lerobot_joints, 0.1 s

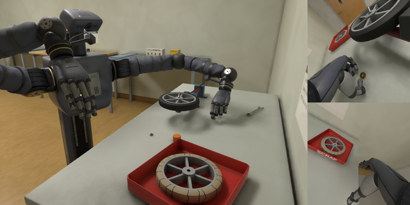R joints 126 51 -96 106 87 -84 56, 530 -210 222, 0 0 -100, 100 0 0, 96, tips 15 -12 123, 21 106 124, 4 106 125, -13 107 122, -28 104 102. L joints 103 63 -112 63 140 -76 -83, 559 424 9, 2 -5 -100, -27 96 -5, 17, tips 17 -25 107, 17 -70 108, 6 -44 74, -10 -40 66, -22 -39 59. Torso joints 500. Base. Camera 1069 -427 434, -70 62 -35, 66 75 0
{"right_j1.pos": 125.7, "right_j2.pos": 50.8, "right_j3.pos": -95.7, "right_j4.pos": 106.3, "right_j5.pos": 87.3, "right_j6.pos": -83.8, "right_j7.pos": 55.7, "right_grip.pos": 100, "right_thumb_x.pos": 15.0, "right_thumb_y.pos": -12.1, "right_thumb_z.pos": 123.1, "right_index_x.pos": 21.1, "right_index_y.pos": 105.7, "right_index_z.pos": 124.2, "right_middle_x.pos": 4.0, "right_middle_y.pos": 106.4, "right_middle_z.pos": 125.3, "right_ring_x.pos": -12.5, "right_ring_y.pos": 106.7, "right_ring_z.pos": 121.6, "right_little_x.pos": -28.2, "right_little_y.pos": 104.4, "right_little_z.pos": 102.2, "left_j1.pos": 102.6, "left_j2.pos": 62.8, "left_j3.pos": -111.5, "left_j4.pos": 62.9, "left_j5.pos": 139.8, "left_j6.pos": -76.1, "left_j7.pos": -83.4, "left_grip.pos": 18, "left_thumb_x.pos": 17.0, "left_thumb_y.pos": -24.6, "left_thumb_z.pos": 106.5, "left_index_x.pos": 17.3, "left_index_y.pos": -69.7, "left_index_z.pos": 107.7, "left_middle_x.pos": 6.1, "left_middle_y.pos": -43.6, "left_middle_z.pos": 74.2, "left_ring_x.pos": -9.9, "left_ring_y.pos": -40.2, "left_ring_z.pos": 65.8, "left_little_x.pos": -21.5, "left_little_y.pos": -39.2, "left_little_z.pos": 59.3, "t1.pos": 500.3, "forward.pos": 0.0, "left.pos": 0.0, "turn_left.pos": 0.0}

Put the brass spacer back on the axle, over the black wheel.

{"right_j1.pos": 125.7, "right_j2.pos": 50.8, "right_j3.pos": -95.7, "right_j4.pos": 106.3, "right_j5.pos": 87.3, "right_j6.pos": -83.8, "right_j7.pos": 55.7, "right_grip.pos": 100, "right_thumb_x.pos": 14.9, "right_thumb_y.pos": -12.0, "right_thumb_z.pos": 123.1, "right_index_x.pos": 21.1, "right_index_y.pos": 105.6, "right_index_z.pos": 124.2, "right_middle_x.pos": 3.9, "right_middle_y.pos": 106.3, "right_middle_z.pos": 125.3, "right_ring_x.pos": -12.6, "right_ring_y.pos": 106.7, "right_ring_z.pos": 121.6, "right_little_x.pos": -28.2, "right_little_y.pos": 104.3, "right_little_z.pos": 102.2, "left_j1.pos": 101.5, "left_j2.pos": 63.8, "left_j3.pos": -111.3, "left_j4.pos": 64.5, "left_j5.pos": 139.5, "left_j6.pos": -74.6, "left_j7.pos": -83.6, "left_grip.pos": 18, "left_thumb_x.pos": 17.1, "left_thumb_y.pos": -24.6, "left_thumb_z.pos": 106.3, "left_index_x.pos": 17.2, "left_index_y.pos": -69.6, "left_index_z.pos": 107.4, "left_middle_x.pos": 6.1, "left_middle_y.pos": -43.3, "left_middle_z.pos": 73.5, "left_ring_x.pos": -9.9, "left_ring_y.pos": -40.2, "left_ring_z.pos": 65.9, "left_little_x.pos": -21.3, "left_little_y.pos": -39.2, "left_little_z.pos": 59.4, "t1.pos": 500.3, "forward.pos": 0.0, "left.pos": 0.0, "turn_left.pos": 0.0}
